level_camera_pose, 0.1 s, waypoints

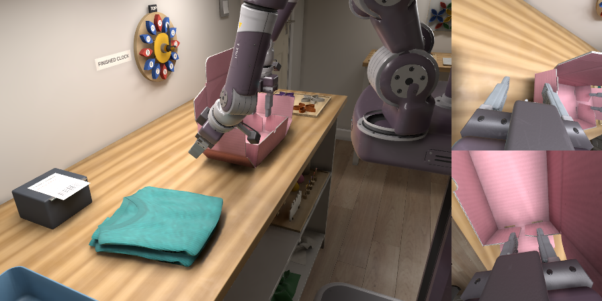R 102 411 1147, -2 100 1, -89 -2 46, 42. L -72 388 861, -41 69 60, 50 -37 78, 70. Base. Camera 492, -1 43 90, 100 3 0
R526603537498600501411498546042 L482597465459569560550463578070 B500500500

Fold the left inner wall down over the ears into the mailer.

R526605536500600500411500546044 L491601482473555579545434560064
